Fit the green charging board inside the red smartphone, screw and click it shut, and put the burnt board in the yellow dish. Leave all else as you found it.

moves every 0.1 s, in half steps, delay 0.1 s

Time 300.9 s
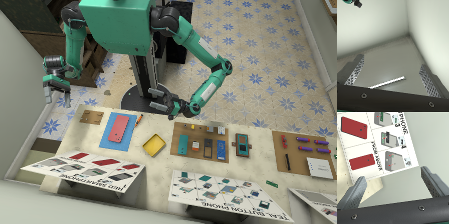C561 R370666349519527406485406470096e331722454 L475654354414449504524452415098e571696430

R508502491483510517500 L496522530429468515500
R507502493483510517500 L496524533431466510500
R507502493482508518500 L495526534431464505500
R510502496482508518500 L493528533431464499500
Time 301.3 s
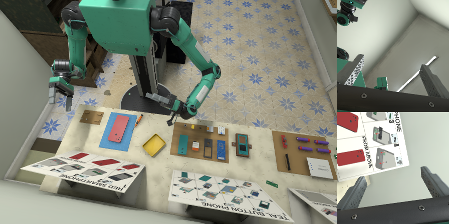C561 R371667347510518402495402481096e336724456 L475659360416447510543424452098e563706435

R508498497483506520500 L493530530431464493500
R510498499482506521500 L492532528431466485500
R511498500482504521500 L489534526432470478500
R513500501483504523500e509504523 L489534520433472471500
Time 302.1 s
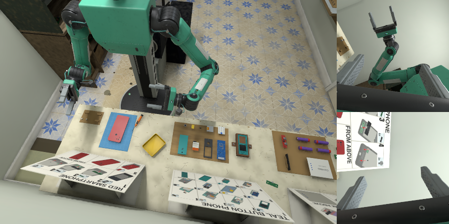C561 R377667346504493400527404507096e342727466 L470674368401490505511417555098e562708445

R518500504482496527500 L493546487440476455500e526478508
R516500504483496526500 L493552479442472454500e524478513
R511500503486496523500 L493556473442470456500
R510498504489498517500 L491560472445466462500
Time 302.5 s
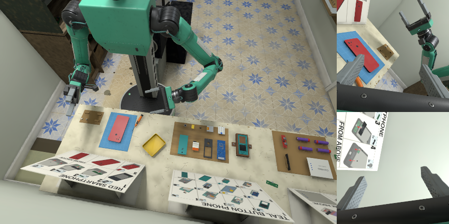C561 R381668346509481402546414521096e340727470 L469687363405525479470457585098e568703449

R506498503493498510500 L489562472449464469500
L487560479456464476500
L489552486463466483500
L491538492474474489500
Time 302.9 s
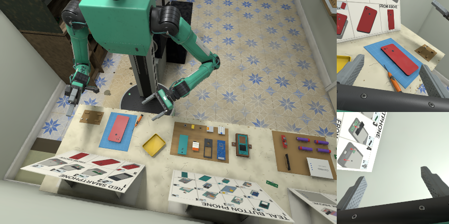C561 R382668346511478403550417524096e339727470 L467698358418530451446490584098e565706456

L494524497486484494500
L497512500494492497500
hold
L499498501500500500500
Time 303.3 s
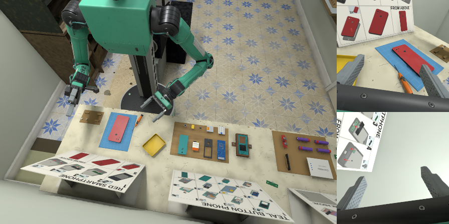C561 R382668346511478403550417524096e339727470 L466703357425528440437500578098e557712465

hold
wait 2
R499498504
L499498504
R499498504
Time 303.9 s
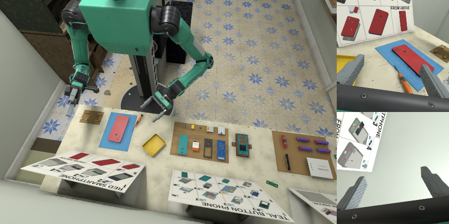C561 R382668346511478403550417524096e339727471 L466703357425528440437500578098e556712465

hold
R500498503
hold
R503498503496498504500
R507500504493496510500
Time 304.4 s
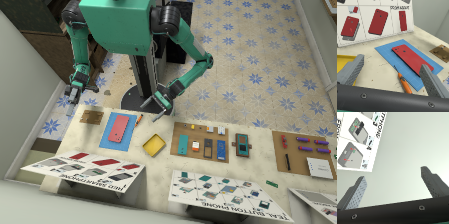C561 R382667346512478403551418525096e339726471 L466703357425528440437500578098e556712465

R514504506486492523500
R526506508479484538500
R534508511472478551500
R535510513465472558500
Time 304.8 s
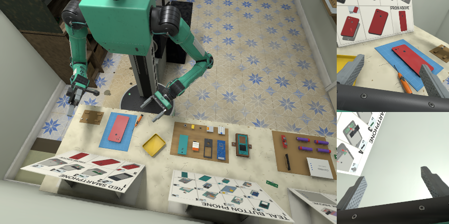C561 R386669347525471408563433539096e334724472 L466703357425528440437500578098e556712465

R535514515462468564500
R530516518464466565500
R524514518464466565500e416442465
R518514518462464564500e425440459
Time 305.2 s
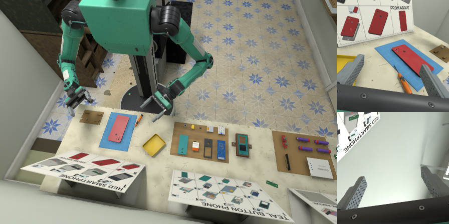C561 R393672351564469430570486570096e313712467 L466702357425528440437500578098e556712465

R514514520464464562500 L501498501
R511512520464464562500
R510514518464464562500
R507516516464464562500
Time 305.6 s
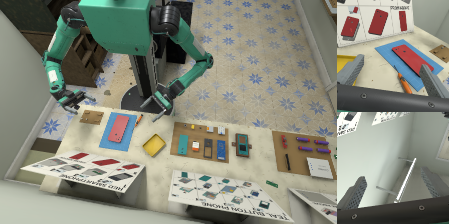C561 R396676354590489457544535583096e299698456 L466702357425528440437500578098e556712465

R507520516464464562500e467442437
R511524514464464562500
R517530514466462562500
R521534513468462564500
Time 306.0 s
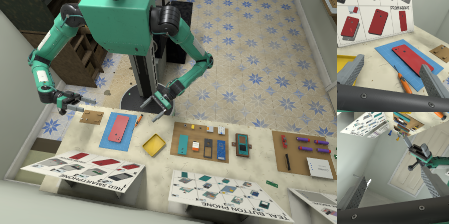C561 R397681357596519478505564576096e295689446 L466702357425528440437500578098e556712465

R527540513469462565500
R531544511472462565500
R534546511475464568500
R534548511476468569500
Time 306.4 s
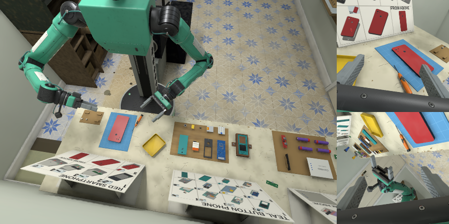C561 R403690359581559496453569555096e296680429 L466702357425528440437500578098e556712465

R534548511476472572500
R531544511476476572500
R530536510474482572500
R526528508469488571500
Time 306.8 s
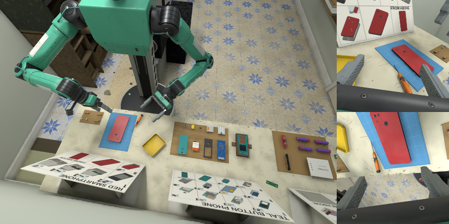C561 R410700360541591495414541532096e306672408 L466702357425528440437500578098e556712465

R525526503468494564500
R528534497471498552500
R531546491476500538500
R531558486486500523500
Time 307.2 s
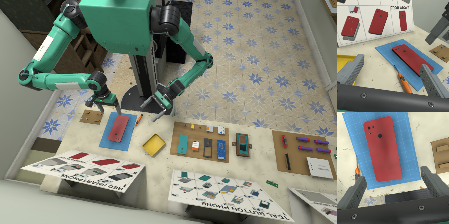C561 R417708360497596473403504523096e327666389 L466702357425528440437500578098e556712465

R528558486493500510500
R521544490
R511524494
R503510500
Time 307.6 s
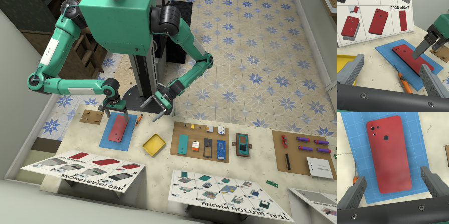C561 R421718357493595470403500523096e334670387 L466703357425528440437500578098e556712465

hold
hold
hold
R499508499508500497494
R497518494520500494500
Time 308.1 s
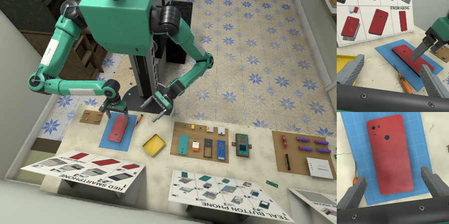C561 R422719357493595470403500523095e334671387 L466702357425528440437500578098e556712465

R497532489534498491500
R497540486541498490500
R499542490532498493500
R499534496518500496500
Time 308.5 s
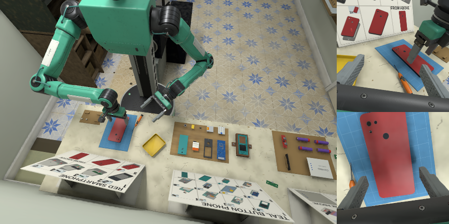C561 R421725355498600492402500522090e335673388 L466702357425528440437500578098e556712465

R500522500
R500512503501500499500
R500504503
hold
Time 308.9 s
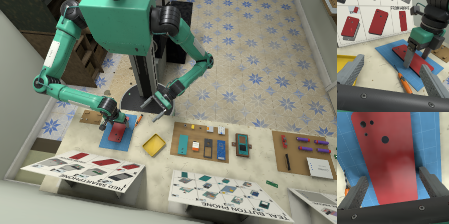C561 R421731354500600500402500522090e336676389 L466702357425528440437500578098e556712465

hold
hold
R499498501500500500470
hold
hold
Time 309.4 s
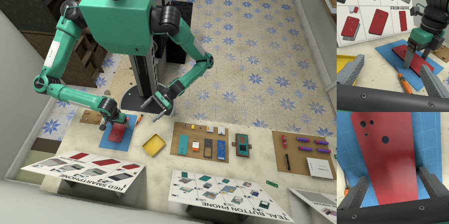C561 R421731354500600500402500522077e336676389 L466702357425528440437500578098e556712465

hold
R499496501
R499490501
R499478499500504500500
R500464494500512500500
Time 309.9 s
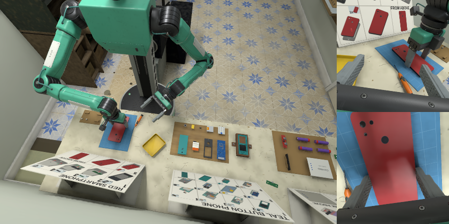C561 R421730354500600501402500522077e336675389 L466703357425528440437500578098e556712465

R500448486500524500500
R501438476499536501500
R501434467499546501500 L492500503499500501500
R501434465500552500500 L479502502496500504500
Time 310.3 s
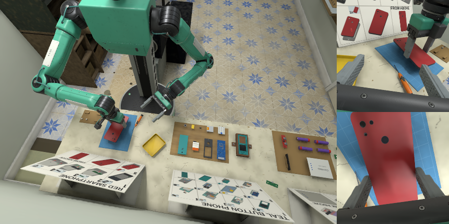C561 R422719350500600500409500542077e338671386 L466702357425528440437500578098e556712465

R500436463500552500500 L459506499493500510500
R501440467500548500500 L439510496487500516500
R500454475500538500500e508466483 L424514495485500518500
R500468483500524500500e500462486 L415518492483500520500
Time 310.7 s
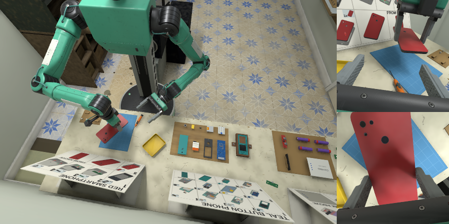C561 R422708343500600501428500569077e340668383 L458704356423519439438500578098e550717465

R499482493499514501500e500474492 L412516486486500517500
Re500490497 L416512479489500514500
R500496503 L423506472493500510500
L435502466497500506500
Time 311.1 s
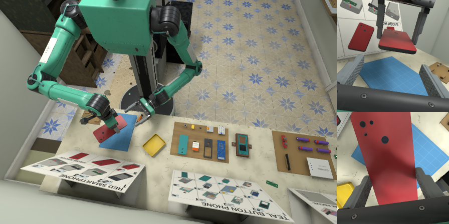C561 R422704340500600500437500578077e341662381 L440708352422503437437500578098e538723460

L452500469499500501500
L470498479
L484498490
hold
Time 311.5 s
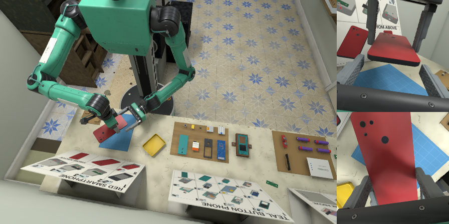C561 R422704340500600500437500578077e341662381 L429708346422500437437500578098e526728454

L499498501
hold
hold
L494496497500498500500
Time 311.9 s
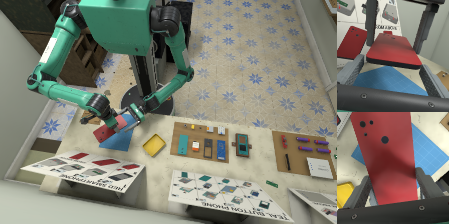C561 R422704340500600500437500578077e341662381 L429708345422500437437500578098e525728453

L487494490
L476492482499498499500
L469494475499498499486
L469494475
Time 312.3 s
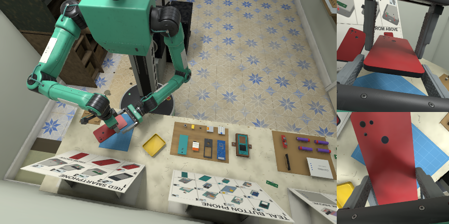C561 R422704340500600500437500578077e341662381 L424707341423500436436501577097e517730451

L476496482
L487494490
hold
hold
